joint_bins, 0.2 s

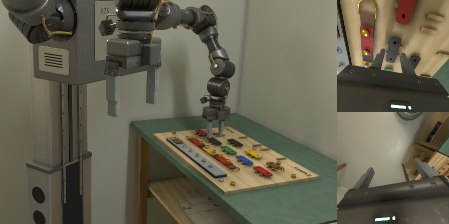R joints -37 137 35 107 -67 30 142, 485 -407 425, 0 0 -100, 0 100 0, 110. L joints 42 89 -96 109 -37 -16 67, 221 568 53, 0 0 -100, 57 82 0, 43. Torso joints 925. Base. Camera 941 -1050 627, -49 83 -27, 85 52 5

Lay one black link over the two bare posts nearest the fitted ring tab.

128 128 128 128 128 128 128 255 125 123 126 123 133 128 127 99 128 128 128 128
